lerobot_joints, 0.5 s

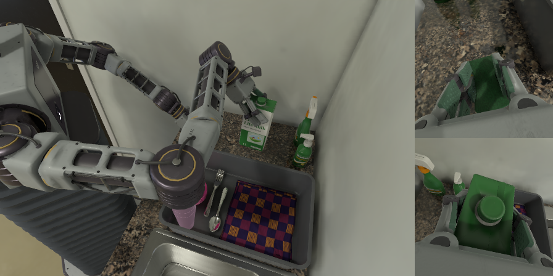R joints 89 41 -85 97 -136 104 99, 688 -278 323, 46 -56 -69, -77 -64 -1, 59. L joints 52 31 -81 101 28 -42 -135, 588 -71 61, 53 -53 -66, -64 -76 9, 39. Torso joints 498. Camera 260 -733 893, 30 58 -76, 89 -45 0
{"right_j1.pos": 88.8, "right_j2.pos": 41.1, "right_j3.pos": -85.5, "right_j4.pos": 97.5, "right_j5.pos": -136.5, "right_j6.pos": 104.4, "right_j7.pos": 99.3, "right_grip.pos": 52, "left_j1.pos": 51.8, "left_j2.pos": 31.1, "left_j3.pos": -81.3, "left_j4.pos": 101.2, "left_j5.pos": 27.9, "left_j6.pos": -42.3, "left_j7.pos": -134.8, "left_grip.pos": 34, "t1.pos": 498.2}

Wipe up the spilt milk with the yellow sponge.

{"right_j1.pos": 88.9, "right_j2.pos": 41.2, "right_j3.pos": -85.4, "right_j4.pos": 97.8, "right_j5.pos": -136.4, "right_j6.pos": 104.6, "right_j7.pos": 99.4, "right_grip.pos": 44, "left_j1.pos": 57.6, "left_j2.pos": 14.9, "left_j3.pos": -82.5, "left_j4.pos": 81.9, "left_j5.pos": 36.7, "left_j6.pos": -39.0, "left_j7.pos": -142.9, "left_grip.pos": 33, "t1.pos": 498.7}
